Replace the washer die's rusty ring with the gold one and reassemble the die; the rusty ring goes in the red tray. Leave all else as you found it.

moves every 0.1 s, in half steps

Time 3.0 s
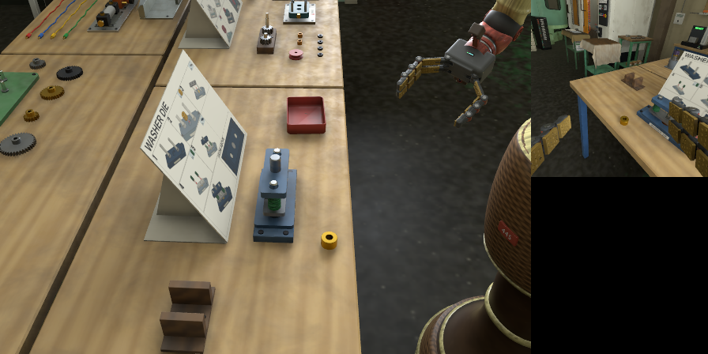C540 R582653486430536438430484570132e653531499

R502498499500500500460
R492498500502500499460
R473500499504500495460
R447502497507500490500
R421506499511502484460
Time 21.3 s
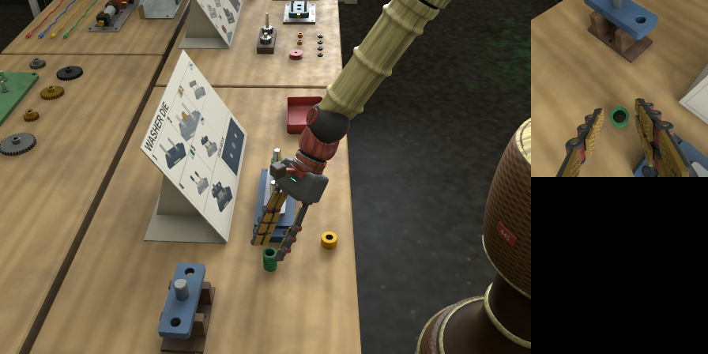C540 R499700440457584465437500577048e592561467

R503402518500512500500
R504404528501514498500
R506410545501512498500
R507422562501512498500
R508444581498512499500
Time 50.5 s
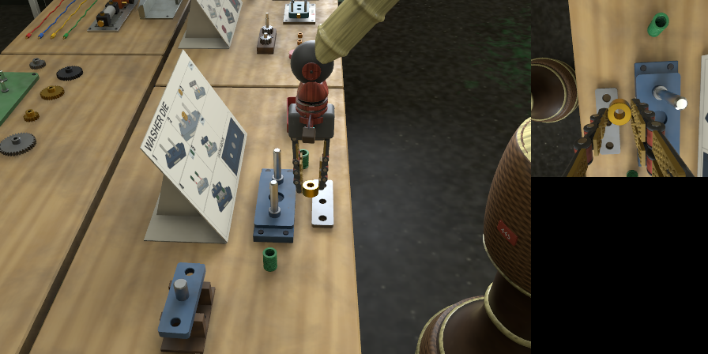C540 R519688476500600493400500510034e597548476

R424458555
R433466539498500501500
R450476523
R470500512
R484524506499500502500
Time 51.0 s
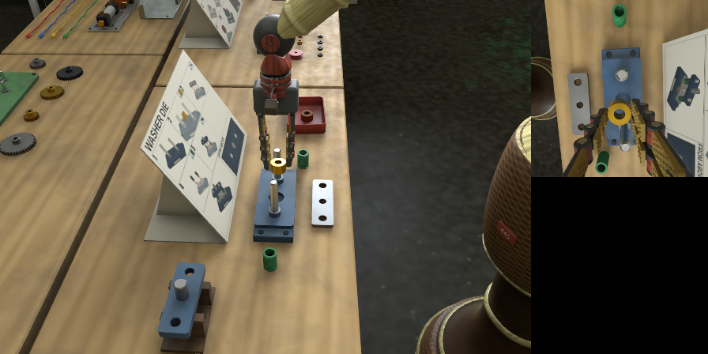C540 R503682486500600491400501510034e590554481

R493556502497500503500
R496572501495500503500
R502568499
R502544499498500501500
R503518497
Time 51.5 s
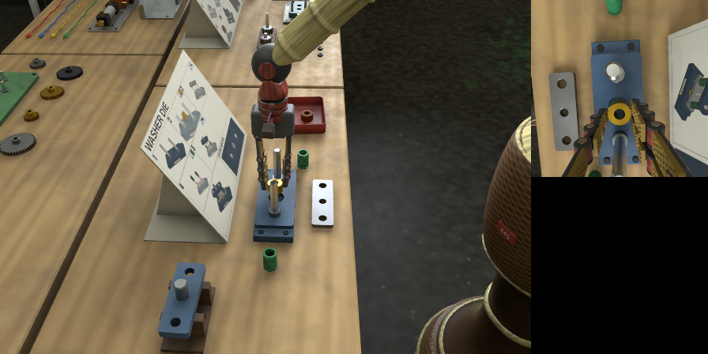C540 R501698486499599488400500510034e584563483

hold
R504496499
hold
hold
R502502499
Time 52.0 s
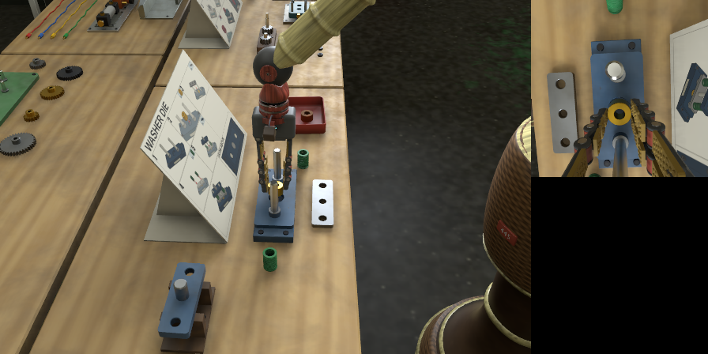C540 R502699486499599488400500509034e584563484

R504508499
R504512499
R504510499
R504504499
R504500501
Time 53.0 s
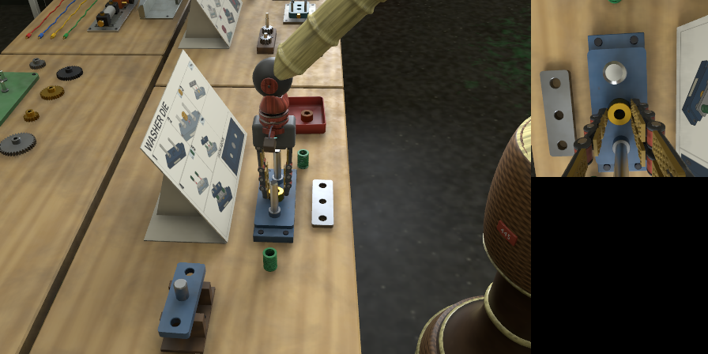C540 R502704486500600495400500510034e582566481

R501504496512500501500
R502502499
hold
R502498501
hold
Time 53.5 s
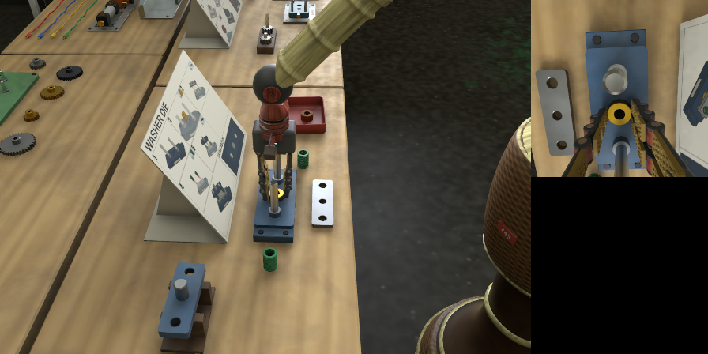C540 R502705485500600500400500510034e581566479

R502496499
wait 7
R502496499500500500520
hold
hold
hold
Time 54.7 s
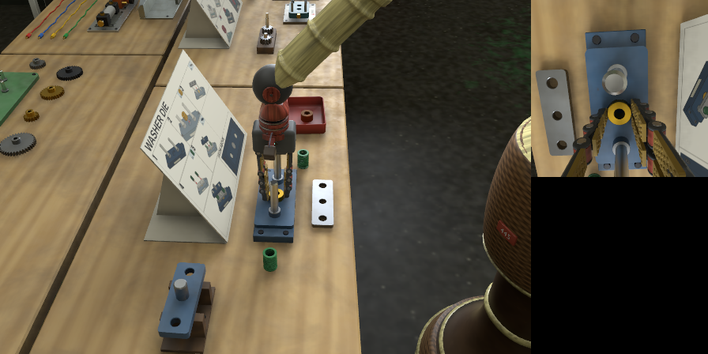C540 R502705485500600500400500510038e581566479

hold
hold
hold
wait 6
R503496497
hold
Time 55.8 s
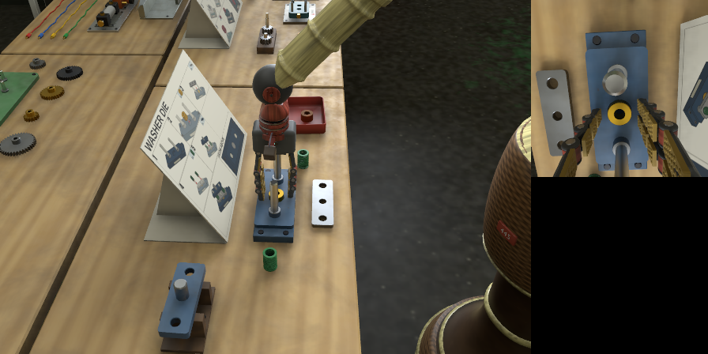C540 R502705485500600500400500510054e582566479

hold
R502494499
R504484501
R506472500500500500514
R519462499
R538462498
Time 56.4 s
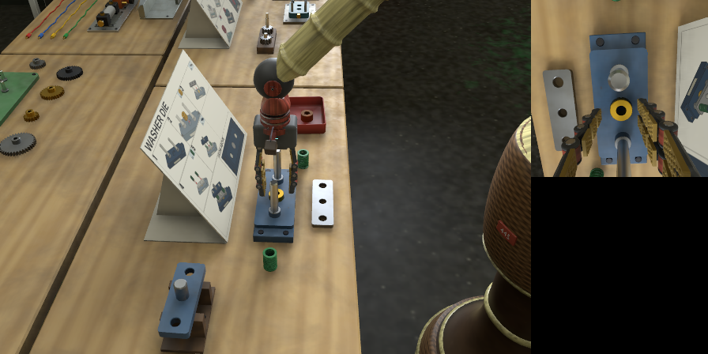C540 R503701485500600500400500510054e584562479

R562468501
R581478500
R591490501
R587500500501500498500
R571512499
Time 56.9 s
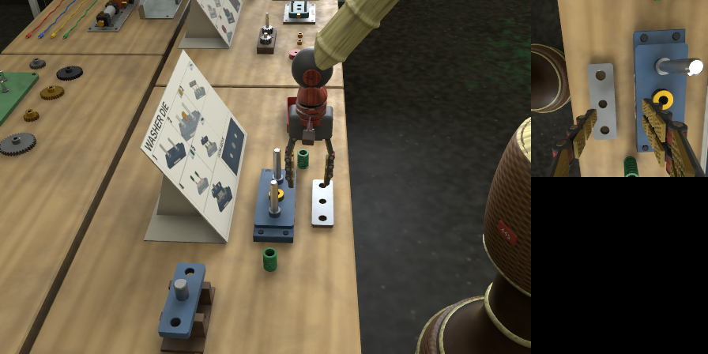C540 R523697485499600500400499510068e595550479

R548522499
R527526499
R511524499
R504514499
hold
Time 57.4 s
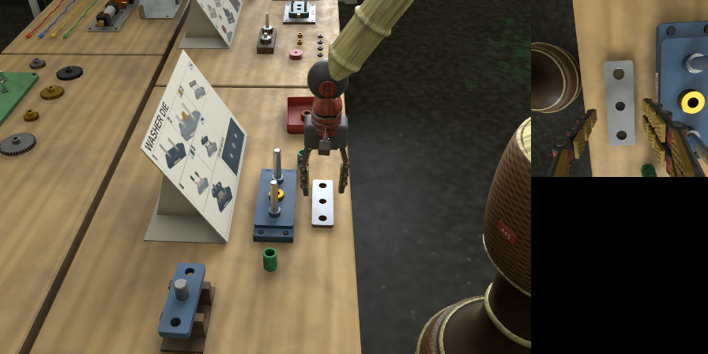C540 R530703485500600500400500510068e595551479

hold
hold
R502508499
R502520501
R502532501
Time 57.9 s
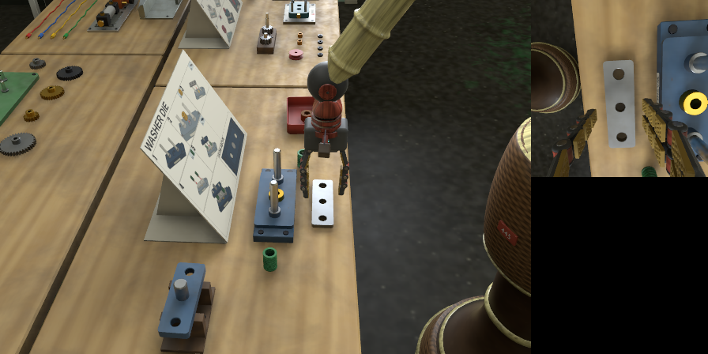C540 R530705485500600500400500510068e594553479

R500534500499500502470
R502530499
R504522499
hold
R502500499
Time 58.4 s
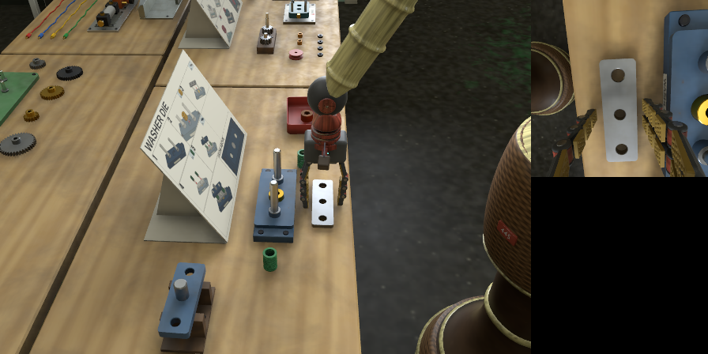C540 R530713485500600500400500510067e591557480

hold
hold
hold
hold
hold
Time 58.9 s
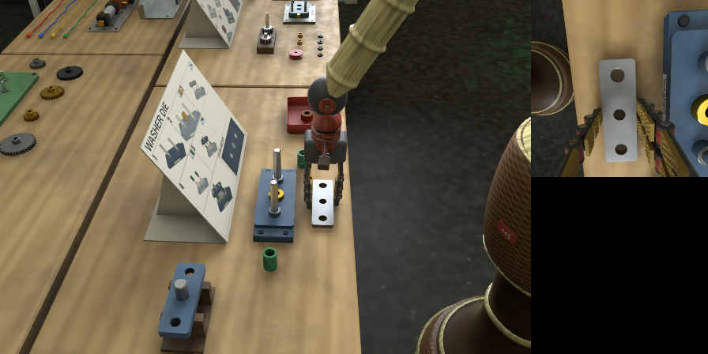C540 R530713485500600500400500510050e591557479

hold
hold
R502480501
R502458501
R494426498
R490400497
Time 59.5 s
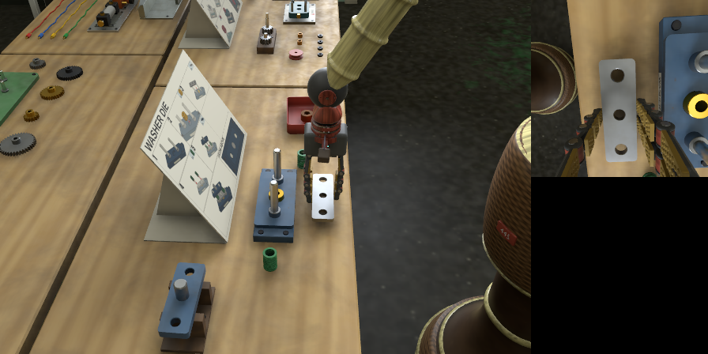C540 R529706485500600500400500510050e594553479

R478390498
R463394498
R445406497
R430414497
R422428497
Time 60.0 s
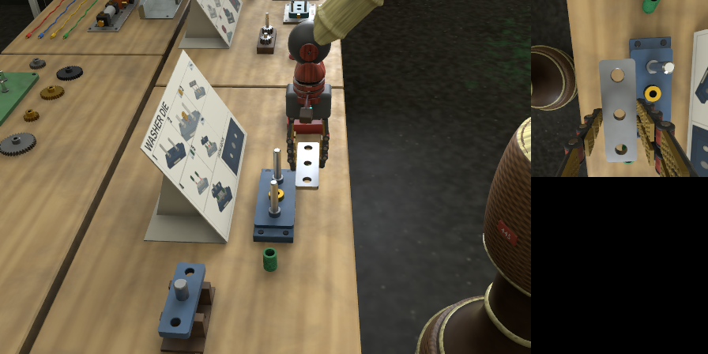C540 R518681485500600500400500510050e600545478

R422442497
R434464498
R453486497
R476506497
R492514498
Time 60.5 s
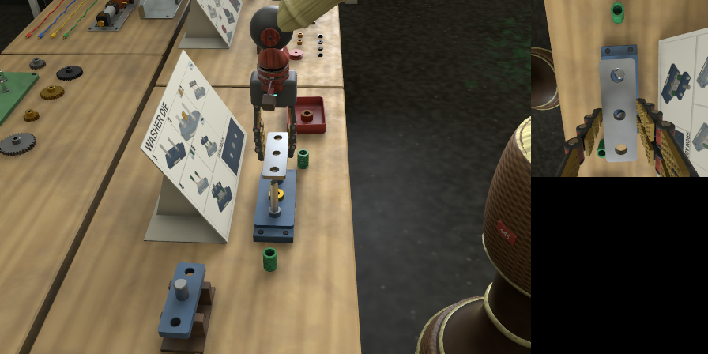C540 R502675485500600500400500510050e593551478

R502510499
hold
hold
hold
R502504501500498500500
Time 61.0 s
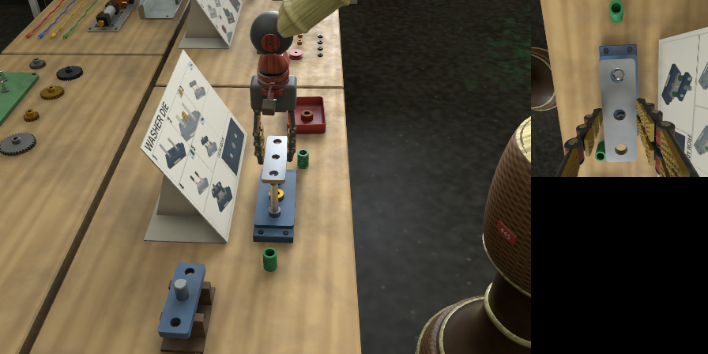C540 R502678485500600500400500510050e592552478

R502512501
R502516501
R501510498
R502512499
R502518499
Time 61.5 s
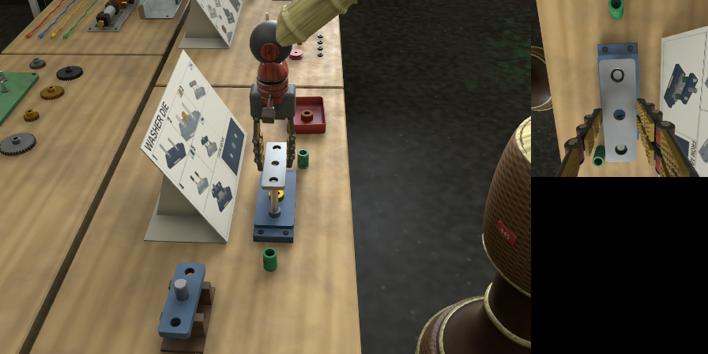C540 R502683485500600500400500509050e590554478

R504534499
R502546499
R502552499
R502546499
R504534499
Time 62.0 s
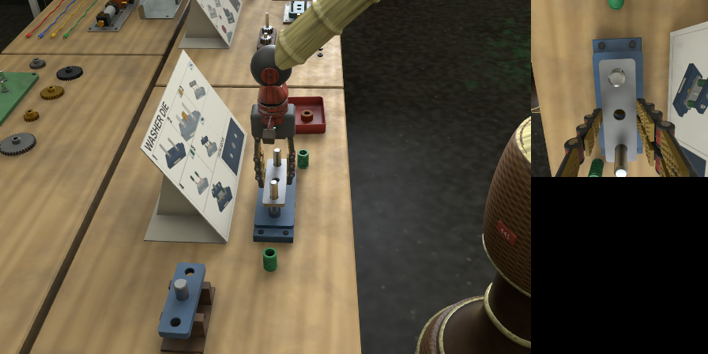C540 R502696485500600500400500509050e585561478

R504520499
R504514499
R502514499501500498518
R502510499
hold
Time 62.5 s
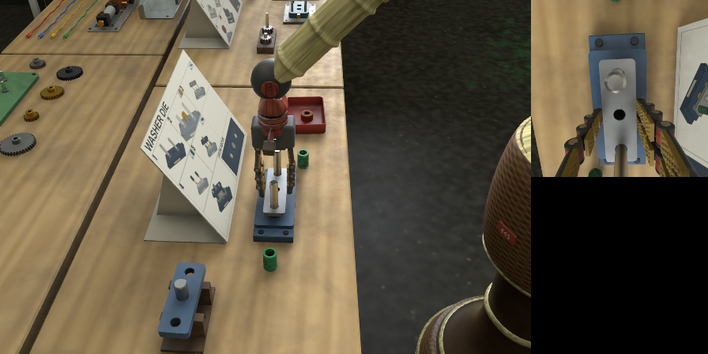C540 R502702485501600500400501509049e583565479

R504498499
hold
hold
hold
R502496499
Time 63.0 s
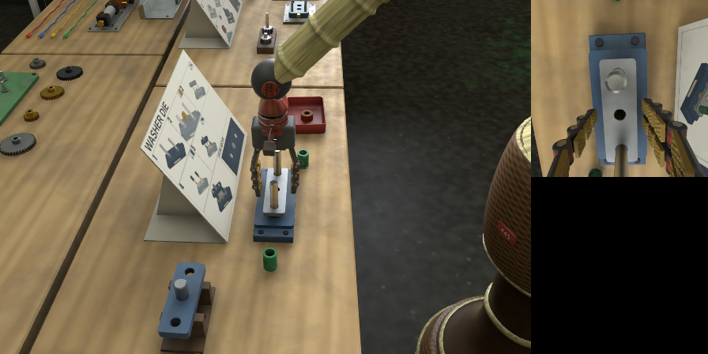C540 R502702485501600500400501509068e583565479

hold
hold
R502480499499504502500
R502462499497508503500
R504442501494518507500
R507436504489528509500
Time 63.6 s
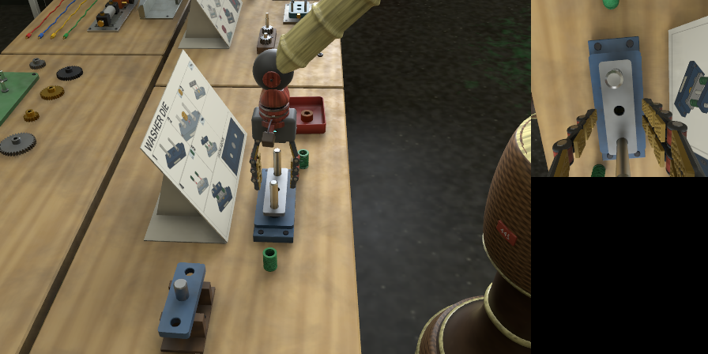C540 R502696485498600498401498516068e586560479

R507434510487532511500
R509440513487534511480
R512448518487534511500
R514454523487534511500
R520462533487534511500
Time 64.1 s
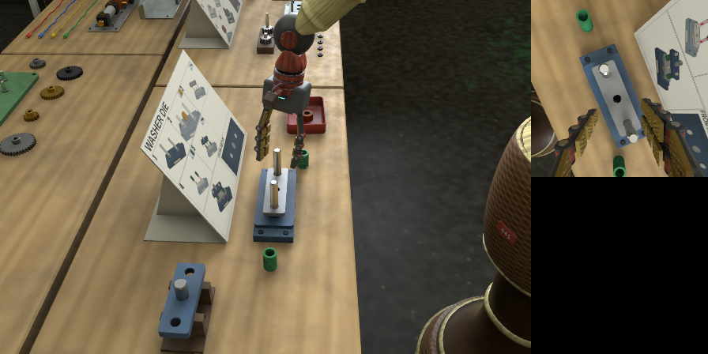C540 R504681490485598488411492546062e597548484

R524470540487534511500
R528484547487534511500
R530494554486534513500
R535506560487534511500
R538514565487534511500
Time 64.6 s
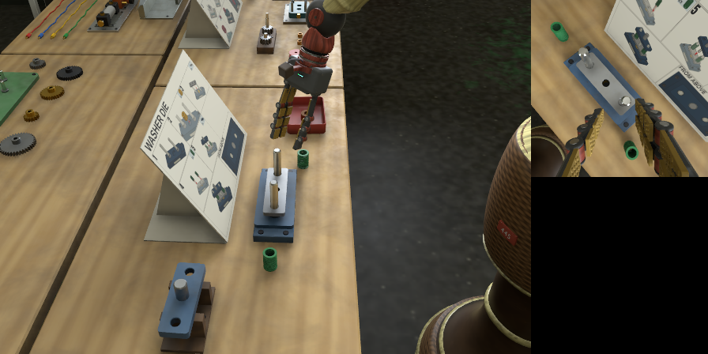C540 R511679503470594483431491572048e607543492

R535520562487534511500
R534522557487534511500
R530524550487534511500
R525528543488534511500
R524540540488534511500
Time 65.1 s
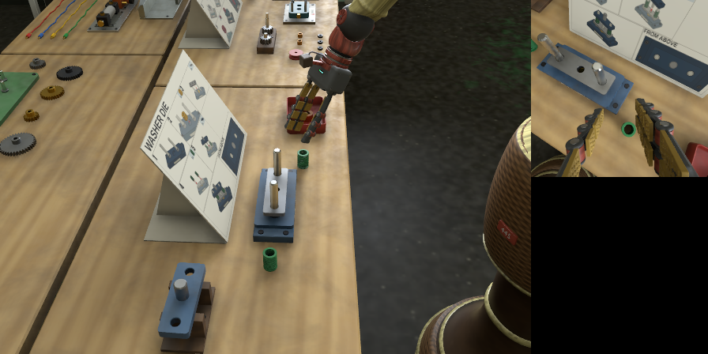C540 R519686518455588483458496591048e613545500

R523550538488530511500
R515548527492522508500
R507536510496514505500
R504516501
R503502497
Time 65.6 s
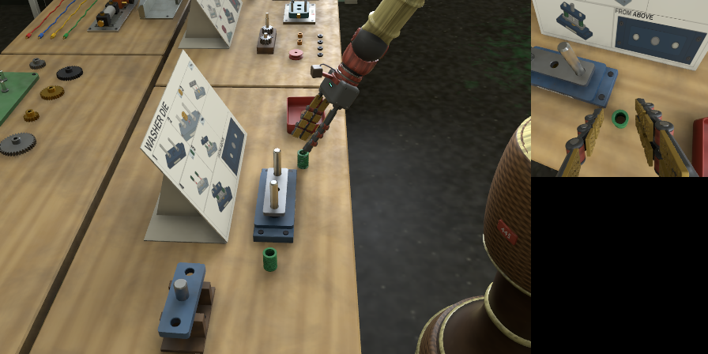C540 R523697524447584486475500597048e613553504

hold
hold
R502512499
R501528498
R501542498
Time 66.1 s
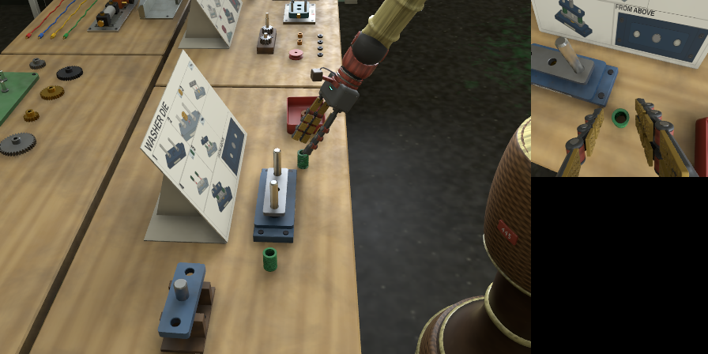C540 R523700524447584486475500597048e612556504

R500544500500500500470e475538514
R502540499e474534511
R502530499
R502514499
R504502499
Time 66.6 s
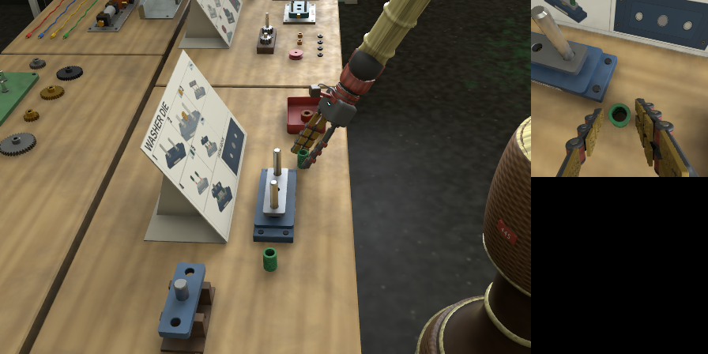C540 R522710524448584486475500597046e608563506

hold
hold
hold
hold
hold
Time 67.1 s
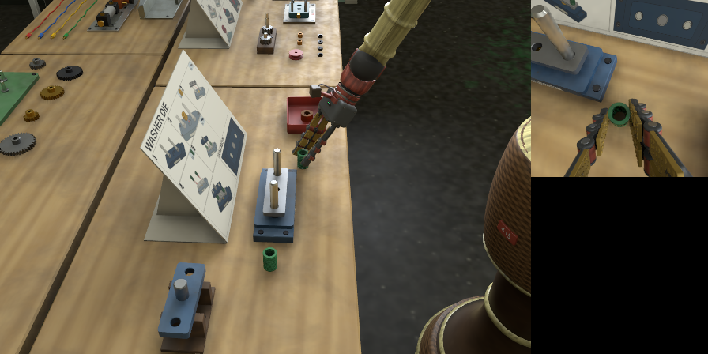C540 R522710524448584486475500597028e608563507

hold
hold
R501480496
R500460494
R490434483500498500500
R481420470500494500500
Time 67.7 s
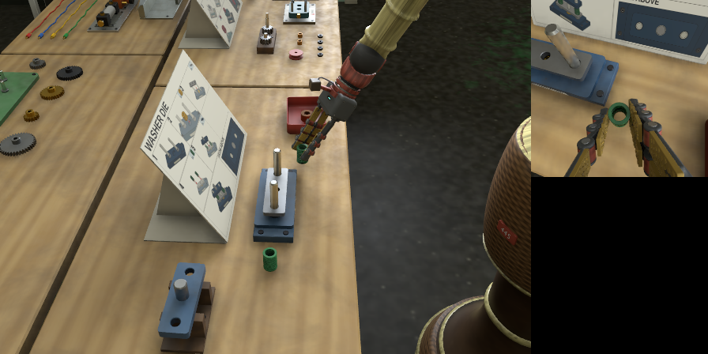C540 R521703522447584486474500597028e610557504

R473412457500492500500
R469412450500492500500
R465414447500492500500
R463416446498492499500
R463422446498492499500
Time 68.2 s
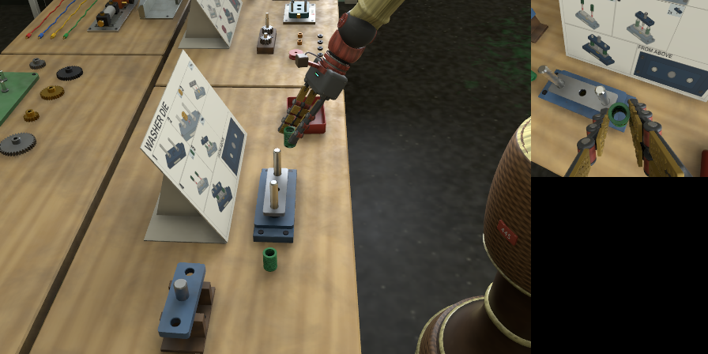C540 R512681510449584483468499595028e612543496

R467430449498492499500
R475452457500494500500
R482474468500496500500
R491500481
R496512493499498502500
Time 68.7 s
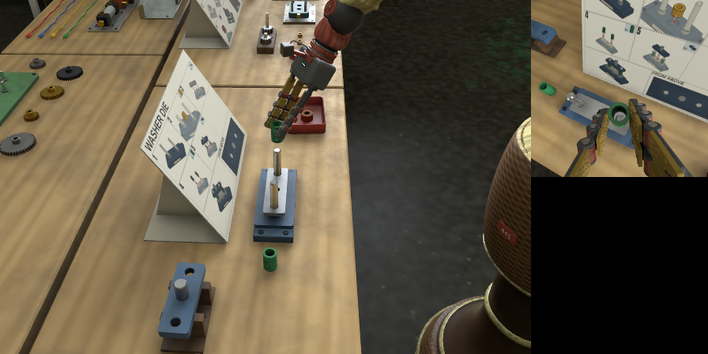C540 R505671500450585481464500593028e612539491

R501512498
hold
hold
hold
R502508499
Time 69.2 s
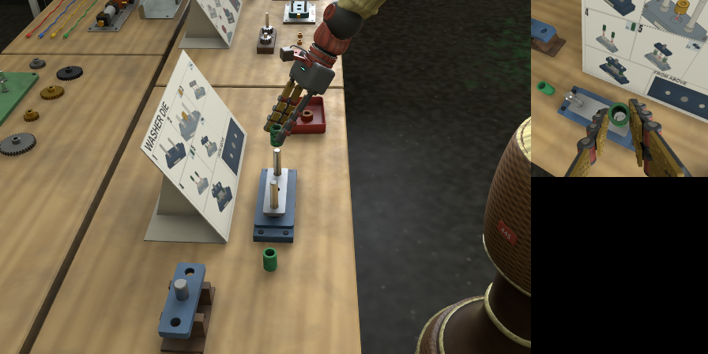C540 R505673500450584480463500593028e611541491

R502520501
R504522501
R504514499
R505512497
R503516497
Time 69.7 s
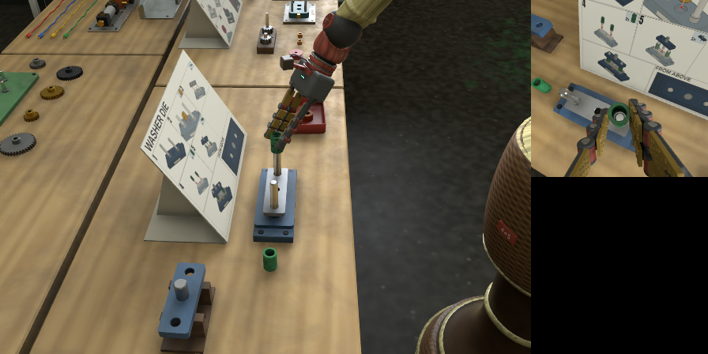C540 R505679500450584480463500593028e609544492

R502528499
R502542499
R502548501
R504548499
R504536499
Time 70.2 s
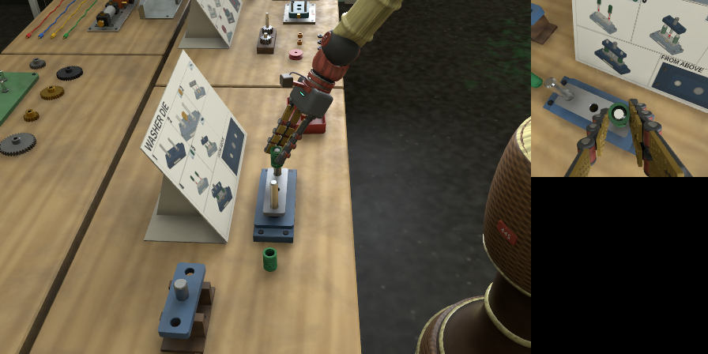C540 R505690500450584480463500593028e604551493

R504524499
R502516499
R502516499500500500520
R502510499
R502502499
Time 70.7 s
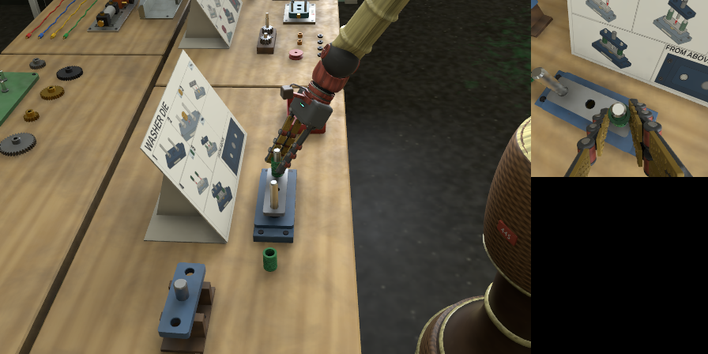C540 R505696500450584480463500593029e602555494

hold
hold
hold
R502498499
hold
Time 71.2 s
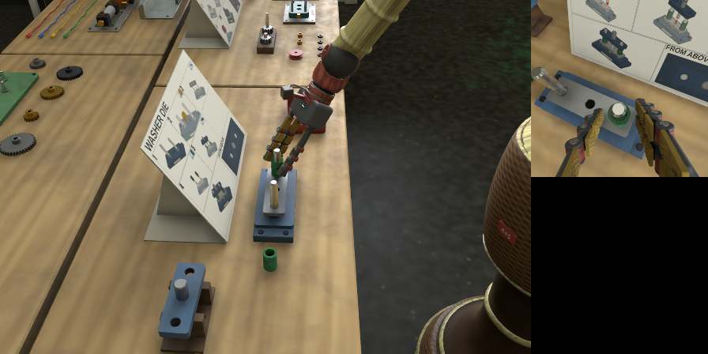C540 R505696500450584480463500593048e602555494

hold
hold
R504478499
R503458497500498500500
R502430492499494502500
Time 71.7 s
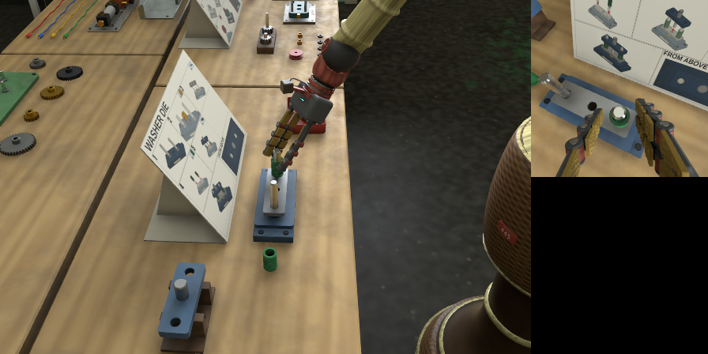C540 R505691500450584480462500593049e603552494

R502414484500490500500
R500408471500488500500
R499418452500486500500
R496442432500488500500
R494462417500488500500
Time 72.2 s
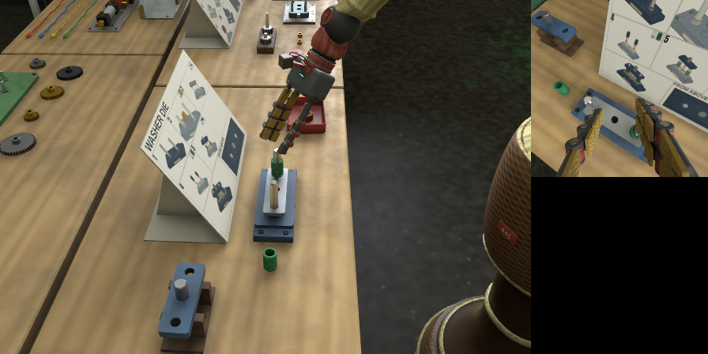C540 R504672488452584475453499588048e610541488

R494486405499488498500
R493500398498488499500
R494512395500490500500
R494514396499490502500
R494518396499490502500
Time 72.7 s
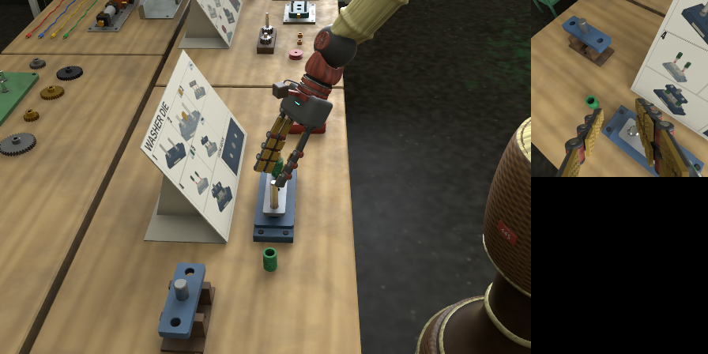C540 R501674461455584470444500583048e607541477

R495526399498490501500
R495540407498488499500
R496554420500488500500
R498568441499488502500
R500574463498490501500
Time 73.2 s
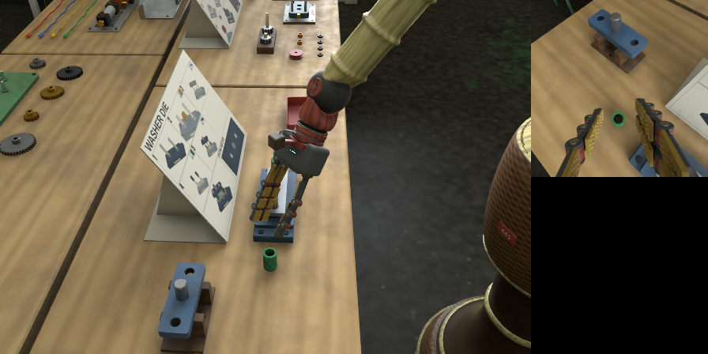C540 R499689440459584466436500577048e599550468

R502562486498494501500
R501540498
R503518503499498502500
hold
hold
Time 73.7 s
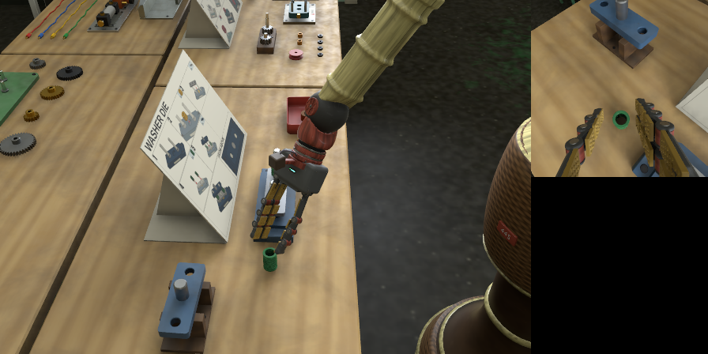C540 R499697439459584464434500575048e595557467

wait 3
R502498501
hold
R502498501
hold
hold
R501512502
R501528502
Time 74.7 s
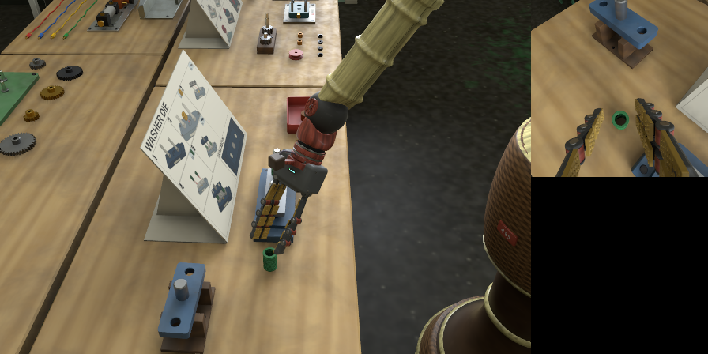C540 R498698439459584464434500575048e594558467

R501542502
R501544502500502500469
R502540501
R504530501
R502514501499500502500
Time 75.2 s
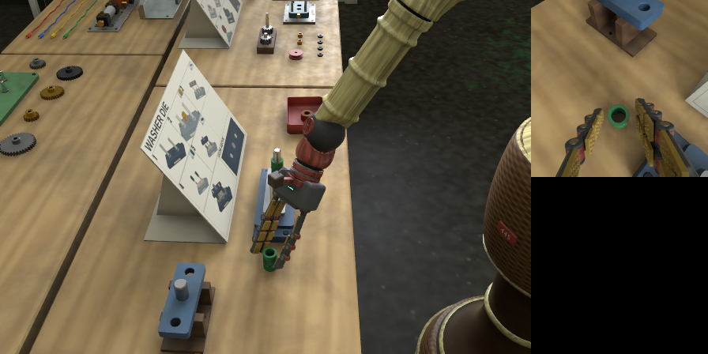C540 R498709439459584465435500576048e590566467

hold
hold
hold
hold
hold
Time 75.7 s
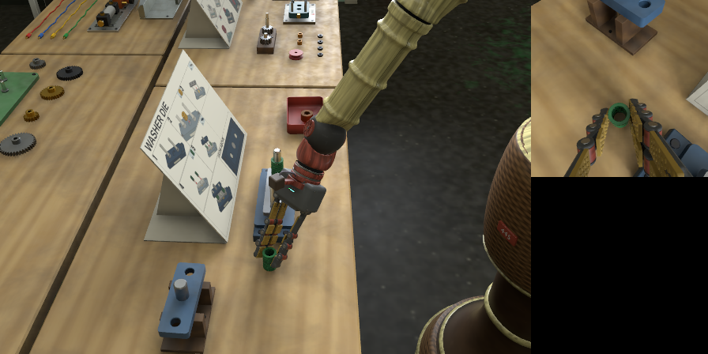C540 R498710439459584464435500576029e590567467

hold
hold
hold
R502480501
R503458505500502500500
R503430518500504500500
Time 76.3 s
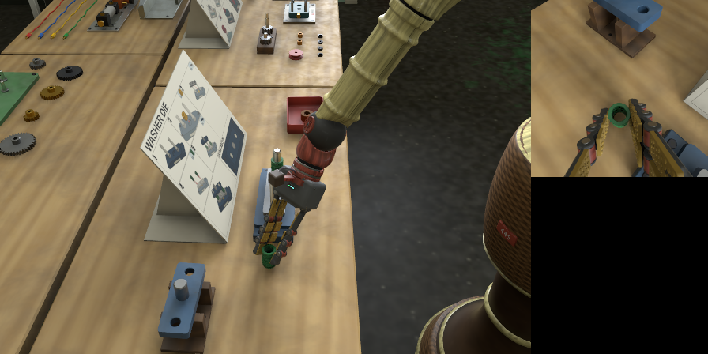C540 R498706440458584465435500576028e592564467

R509416534500506500500
R509408550500508500500
R509412563501510498500
R507416571501510498500
R508422575500510500500
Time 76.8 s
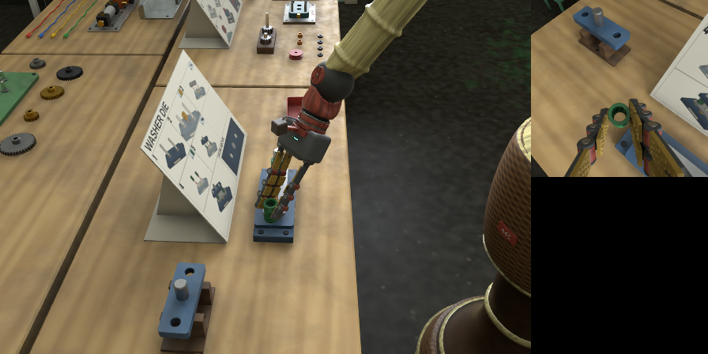C540 R500684453456584468441500581028e602548473

R509428577500510500500
R508434573501510498500
R508454560501508498500
R506478545500506500500
R505504526500504500500
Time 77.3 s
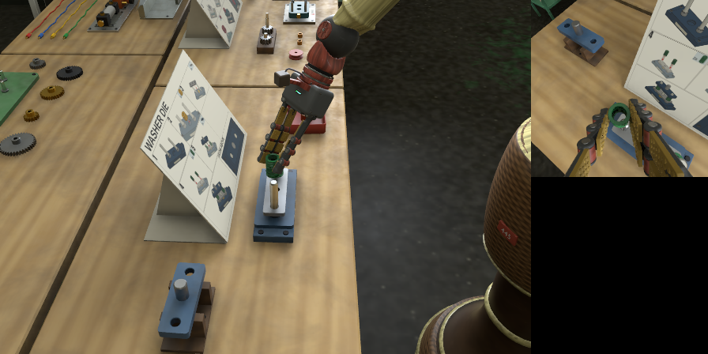C540 R502671470453584471448500585028e609540480

R504516509
R504514501
R502500501502502501500
hold
hold
